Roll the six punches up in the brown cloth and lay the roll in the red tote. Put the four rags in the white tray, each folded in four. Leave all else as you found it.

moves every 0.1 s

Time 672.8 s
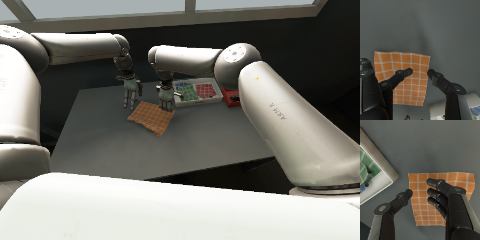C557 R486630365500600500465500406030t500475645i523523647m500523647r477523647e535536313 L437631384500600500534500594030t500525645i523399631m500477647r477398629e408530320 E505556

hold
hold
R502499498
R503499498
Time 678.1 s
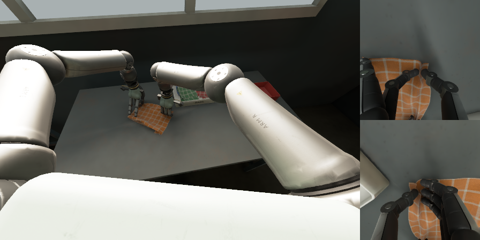C557 R484645366500600500465500406004t500488645i523509646m500509647r477508647e530547312 L438647384500600501534499594002t500510645i523400632m500491646r477398629e410540323 E505556

R502502499t500504500i500496500m500495500r500495500 L500502498t500495500m500504500
Rt500504500i500496500m500495500r500494500 Lt500495500m500504500
Rt500504500i500496500m500495500r500495500 L500503498t500500499m500505500
R502503498t500502500i500496500m500499500r500495500 Lt500495498i500498498m500506498r500501500
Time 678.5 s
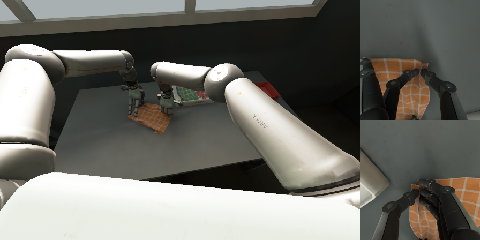C557 R485645366500600500465500406000t500489645i523505647m500507647r477502647e530547312 L438647384500600501534499594000t500510646i523400632m500492647r477398629e410540323 E505556

R502503498t500500499i500495500 Lt500491496i500501500m500512495r500505504
Ri500495500 L500503499t500487495i500504503m500515493r500506505
R502502498t500505498i500499499m500496499r500498499 Li500506504m500515493r500506505
Rt500509497i500499498m500494498r500497498 Li500505504r500506505
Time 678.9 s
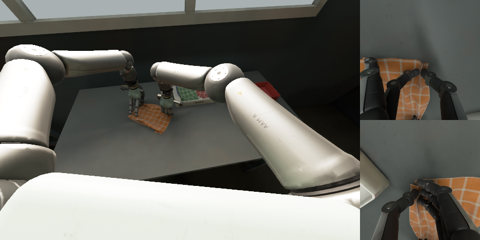C557 R485645366500600500465500406000t500489645i523502646m500507647r477500647e531547312 L438647384500600501534499594000t500509645i523409638m500492647r477404634e410540323 E505556

Rt500512496i500498498m500493498r500496498 Li500503502r500507505
Lr500507504
R501503498 Li500501500r500507504
R501503498 L500502498i500502501r500507504
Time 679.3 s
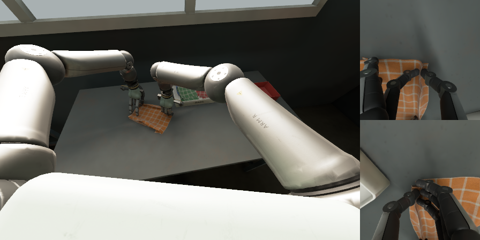C557 R485645366500600500465500406000t500490645i523501645m500508647r477497645e530547312 L438647384500600501534499594000t500509645i523411640m500492647r477411639e410540323 E505556

R501502498r500498499 Li500504502r500507504
Rm500492497 L500503498i500506503r500507504
Lr500507503
Li500505503r500505503
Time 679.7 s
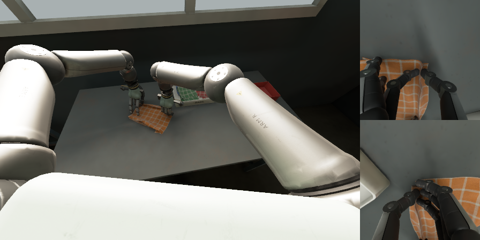C557 R485645366500600500465500406000t500491645i523501645m500508647r477497645e530547312 L438647384500600501534499594000t500509646i523417643m500492647r477420644e410540323 E505556

Li500505502
hold
R501503497
Li500502501
R501502498 L500502498
hold
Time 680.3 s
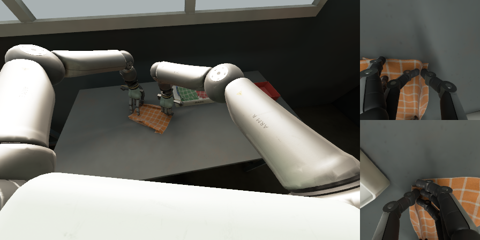C557 R485645366500600500465500406000t500491645i523500645m500508647r477497645e530547312 L438647384500600501534499594000t500509646i523422645m500492647r477422645e409540323 E505556

L500503498
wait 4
R501494496 L500494496
R500486494 L499485494
R501478493 L499476493
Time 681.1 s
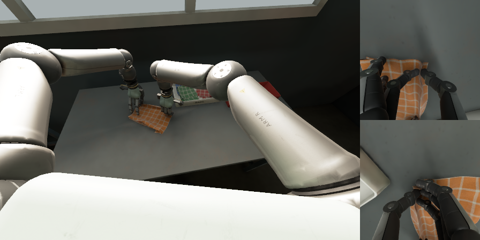C557 R485644365500600500466500406000t500491645i523500645m500508647r477497645e532545312 L438645383500600500534500594000t500509646i523423645m500492647r477422645e408538321 E505556

R501475490501499500500 L500473490
R502473490502498500500 L501473488502499500500
R503475490502498500500 L502475486502498501500
R504476490503498500500 L502476485502497501500
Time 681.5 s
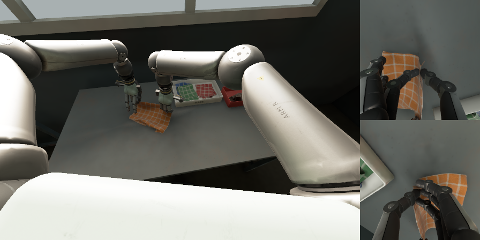C557 R485632362500600503468502405000t500491645i523500645m500509648r477496645e539536314 L437633379500600503533498594000t500509646i523423645m500492647r477422645e402532318 E505556

R504477490503497501500 L502476485503497500500
R504476490503497501500 L502477484503497500500
R503476489503497501500 L502476484503497500500
R503476489502497500500 L503476484503497501500
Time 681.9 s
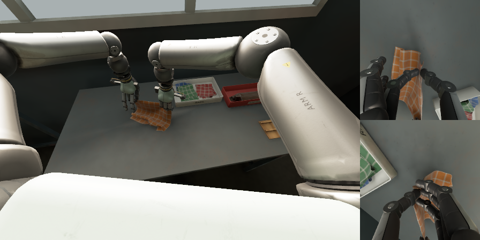C557 R486622358499600507472507404000t500491645i523500645m500509648r477496645e547529314 L438623372500600507529493596000t500509646i523423645m500492647r477422645e395527313 E505556

R504477490502497500500 L503477484503497501500
R504477490503497501500 L502477485503497500500e491489490
R504477490504497501500e510478496 L502477485503497500500e494483490
R504477490503497500500e506474493 L503477484503497500500e496481490
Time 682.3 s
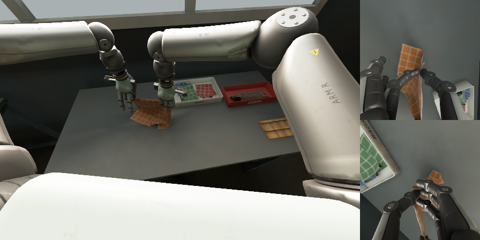C557 R487613354498599512476511404000t500492645i523500645m500509648r477496645e552521313 L438614366498599512524488596000t500509645i523423645m500492647r477422645e390522307 E505556

R505476489503497500500e507477493 L504476483503497500500e495485490
R505477489504497500500 L504477483503496500500e494489490
R506478490504496500500 L505478484504496500500e496487490
R506478490504496500500 L505478483504496500500e497483488
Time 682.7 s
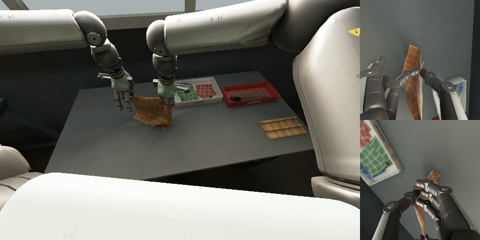C557 R489603350497598518481517403000t500492645i523500645m500509648r477496645e557511310 L440604360498598518519483597000t500509645i523423645m500492647r477422645e387515302 E505556

R506478490505496500500 L505478483504496500500e496486489
R506478490505496500500 L505478482505496500500e497489490
R506479490504496500500 L505478483505496500500e498486489
R505482491504497500500 L504481485504496500500e502484490
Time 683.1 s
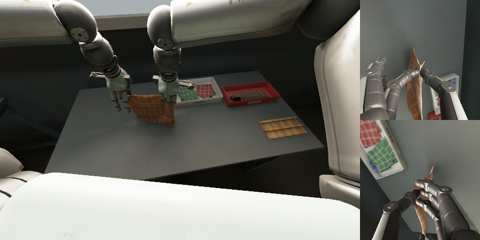C557 R491594347496597524487523404000t500492645i523500645m500509648r477496645e562505308 L441595353497597525513476596000t500509645i523423645m500492647r477422645e384509296 E505556

R504484493503497500500e505486492 L504485489503497500500e502488493
R503491496e502490494 L503492493
hold
R501500499500500500500
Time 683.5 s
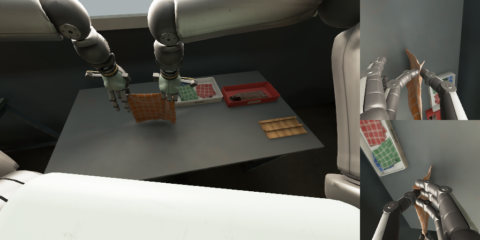C557 R492590345496596527490526404000t500492645i523500645m500509648r477496645e563501306 L442590351496596527510473596000t500508645i523423645m500492647r477422645e384505294 E505556

hold
hold
hold
hold
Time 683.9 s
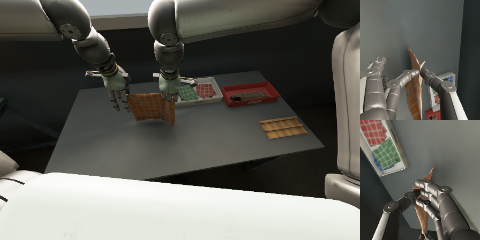C557 R492590345496596527490526404000t500492645i523500645m500509648r477496645e563501305 L442591350496596527511473596000t500508645i523423645m500492647r477422645e384505294 E505556

hold
hold
hold
hold
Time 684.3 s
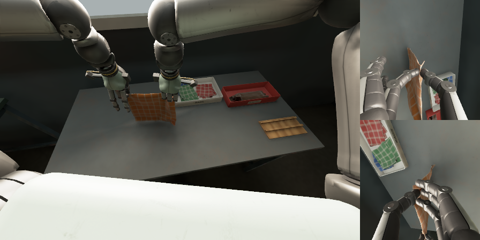C557 R492590345496596527490526404000t500492645i523500645m500509648r477496645e563501305 L442591351496596527511473596000t500508645i523423645m500492647r477422645e384505294 E505556

hold
hold
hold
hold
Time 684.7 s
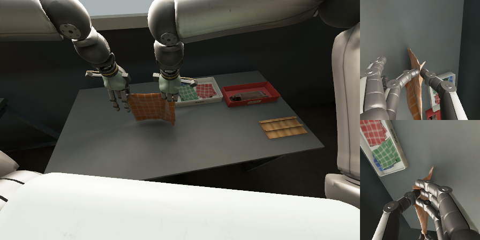C557 R492590345496596527490526404000t500492645i523500645m500509648r477496645e563501305 L442591351496596527511473596000t500508645i523423645m500492647r477422645e384505294 E505556

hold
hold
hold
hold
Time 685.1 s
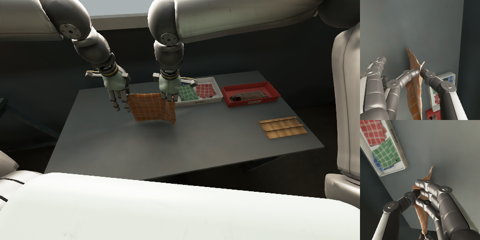C557 R492590345496596527490526404000t500492645i523500645m500509648r477496645e563501305 L442591351496596527511473596000t500508645i523423645m500492647r477422645e384505294 E505556

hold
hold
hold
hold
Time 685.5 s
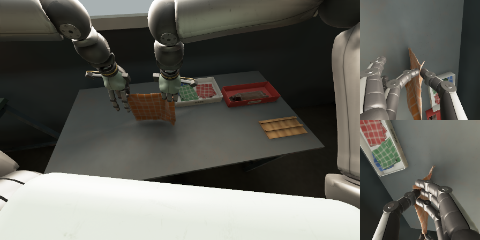C557 R492590345496596527490526404000t500492645i523500645m500509648r477496645e563501305 L442591351496596527511473596000t500508645i523423645m500492647r477422645e384505294 E505556

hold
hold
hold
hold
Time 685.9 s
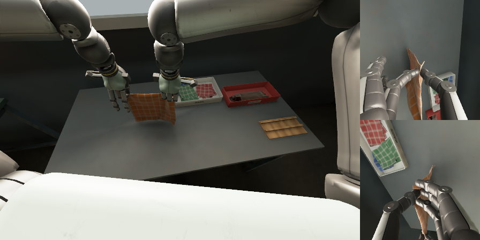C557 R492590345496596527490526404000t500492645i523500645m500509648r477496645e563501305 L442591351496596527511473596000t500508645i523423645m500492647r477422645e384505294 E505556

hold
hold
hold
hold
B500500502
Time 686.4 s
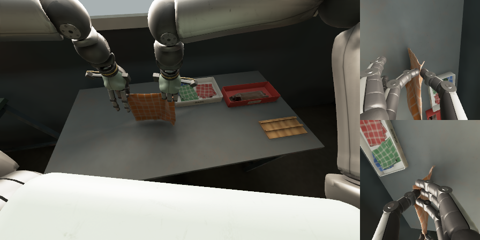C557 R492590345496596527490526404000t500492645i523500645m500509648r477496645e563501305 L442591351496596527511473596000t500508645i523423645m500492647r477422645e384505294 E505556

B500499512
B500499529
B501499546
B501498558
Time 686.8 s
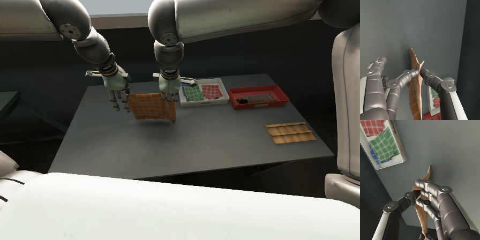C557 R492590345496596527489526404000t500492645i523500645m500509648r477496645e563501305 L442591350496596527511473596000t500508645i523423645m500492647r477422645e383505294 E505556

B500498564
B500498564
B501498556
B501498542
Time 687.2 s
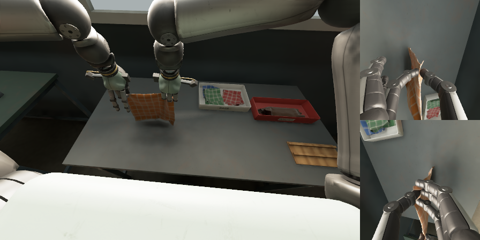C557 R492590345496596527490526404000t500492645i523500645m500509648r477496645e562501306 L442591350496596527510473596000t500508645i523423645m500492647r477422645e383505292 E505556

B500499526
L502499499500500501500
R501499499
hold
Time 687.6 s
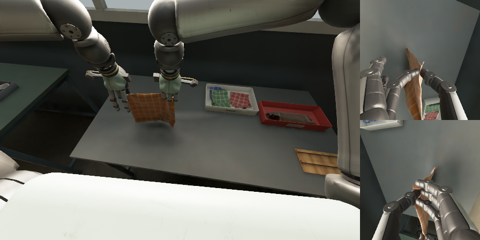C557 R492590345496596527489526404000t500492645i523500645m500509648r477496645e563501305 L442591350496596527511473596000t500508645i523423645m500492647r477422645e384505294 E505556

L501499499
hold
hold
hold
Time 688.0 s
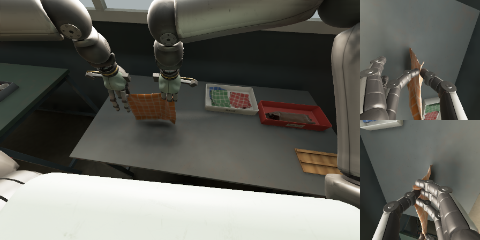C557 R492590345496596527490526404000t500492645i523500645m500509648r477496645e563501305 L442591351496596527511473596000t500508645i523423645m500492647r477422645e384505294 E505556

hold
hold
hold
hold
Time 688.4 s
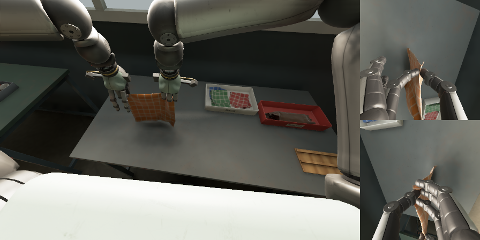C557 R492590345496596527490526404000t500492645i523500645m500509648r477496645e563501305 L442591351496596527511473596000t500508645i523423645m500492647r477422645e384505294 E505556

hold
hold
hold
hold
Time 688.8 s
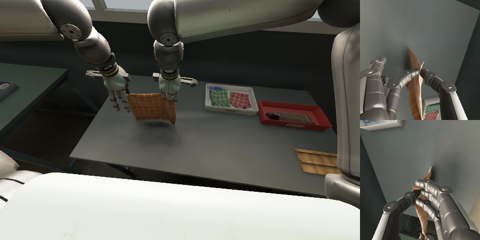C557 R492590345496596527490526404000t500492645i523500645m500509648r477496645e563501305 L442591351496596527511473596000t500508645i523423645m500492647r477422645e384505294 E505556

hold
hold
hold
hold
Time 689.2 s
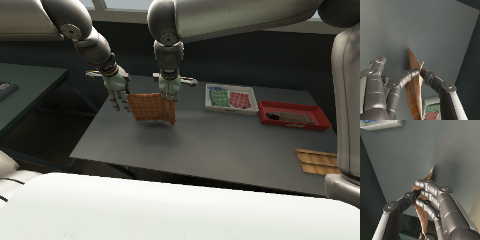C557 R492590345496596527490526404000t500492645i523500645m500509648r477496645e563501305 L442591351496596527511473596000t500508645i523423645m500492647r477422645e384505294 E505556

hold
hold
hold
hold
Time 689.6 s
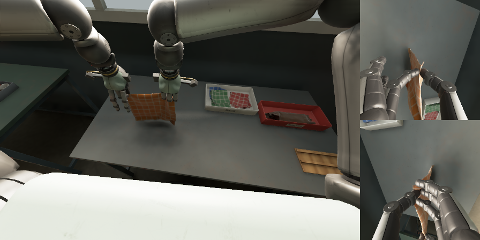C557 R492590345496596527490526404000t500492645i523500645m500509648r477496645e563501305 L442591351496596527511473596000t500508645i523423645m500492647r477422645e384505294 E505556

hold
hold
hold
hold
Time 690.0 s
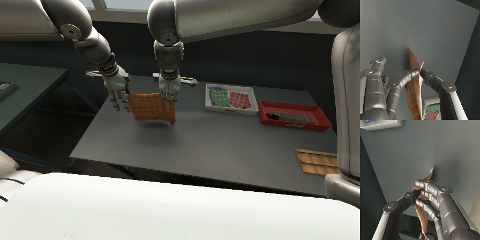C557 R492590345496596527490526404000t500492645i523500645m500509648r477496645e563501305 L442591351496596527511473596000t500508645i523423645m500492647r477422645e384505294 E505556

R507499491 L507499492
R514499483501501499500 L514499485501501499500
R518498479502501498500e510489493 L518498480501501498500
R518497477502501498500e509483489 L519497478501501498500
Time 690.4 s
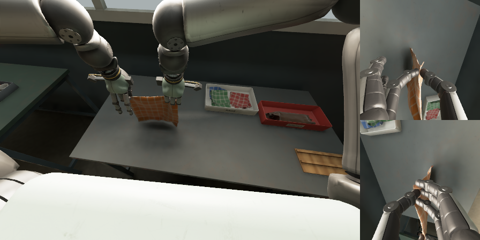C557 R496590340498596528489528405000t500492645i523500645m500509648r477496645e567498303 L446591345497596528511472595000t500508645i523423645m500492647r477422645e385505294 E505556

R518498477501502499500e510487490 L519498478501502498500
R519499477501502498500 L519499479501502498500
R519499478 L520499479501501498500
R519499478501501498500 L520499479501501499500
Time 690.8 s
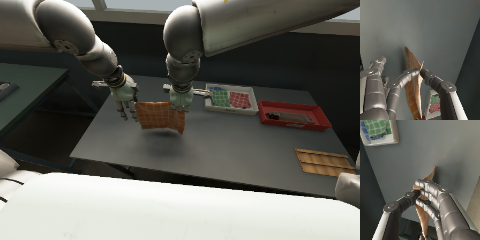C557 R504589330500595530488530405000t500492645i523500645m500509648r477496645e572493300 L454590337501595530512470595000t500508645i523423645m500492647r477422645e387502295 E505556

R520499477501502498500 L520499478501502499500
R519499476e508488489 L520499478501502498500
R519501479501501499500e506484486 L520501481501501498500
R518505484501501498500e505490491 L518505486501501498500e510510517
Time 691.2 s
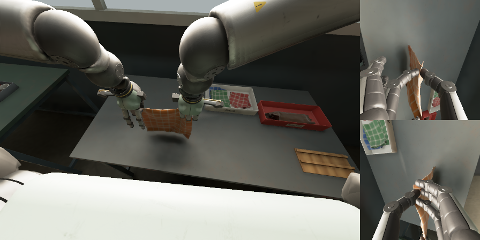C557 R512590321503595532487532406000t500492645i523500645m500509648r477496645e576489295 L462590328503595532513468594000t500508645i523423645m500492647r477422645e391499297 E505556

R513512497 L513512499e507517519
R507518512 L506518513e507510513
R504521520499501500500 L504521520499500500500e508507511
R503521520498500500500i500499500 L504520520498500500500
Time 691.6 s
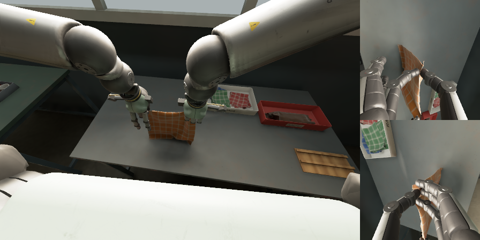C557 R516596324505595532486532406000t500492645i523500645m500509648r477496645e576492298 L466597332504595532514468594000t500508645i523423645m500492647r477422645e395504304 E505556

R503519518498500500500 L503519518498500500500
R504518519498500500500 L503518519498500500500
R504519519498500501500t500509496e505522513 L503518519498500500500
R504519519498500501500e505522513 L503518520498500500500
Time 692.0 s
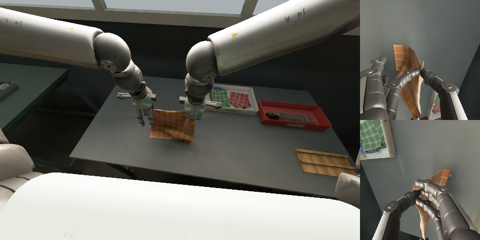C557 R517604332505596528486529405000t500492645i523499645m500509648r477496645e577500303 L467605339504596528514472595000t500508645i523423645m500492647r477422645e398510309 E505556

R504519520497500500500 L503519520497500501500e507515513
R504519520497500500500 L503519520e508518513
R503519519498500501500 L503518519498500500500e509517512
R504519519498500501500 L503518519497500500500e512514512
